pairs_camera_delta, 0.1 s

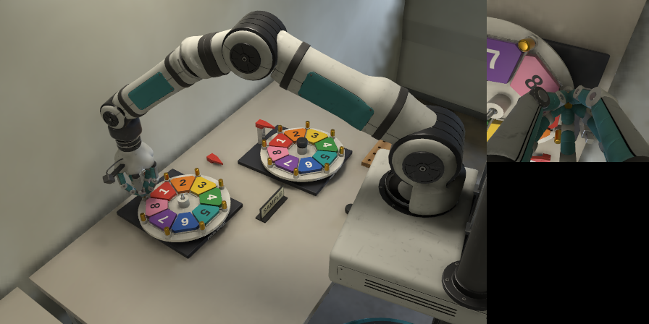R -268 72 1260, 7 77 64, -19 -62 76, 6, tips 0 -10 146, 11 -3 146, 7 9 146, -7 9 146, -10 -3 146. Base. Camera 912, -7 -77 -63

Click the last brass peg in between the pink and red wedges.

position x=+1 y=+2 z=+2 rotation rx=+0.0 ry=+0.1 rz=-0.1 grip=+17 thumb thumb_x=+0 thumb_y=+24 thumb_z=-17 index index_x=-30 index_y=+11 index_z=-26 middle middle_x=-20 middle_y=-28 middle_z=-28 ring ring_x=+18 ring_y=-28 ring_z=-27 little little_x=+32 little_y=+10 little_z=-28 | base forward=+0 left=+0 turn_left=+0.0
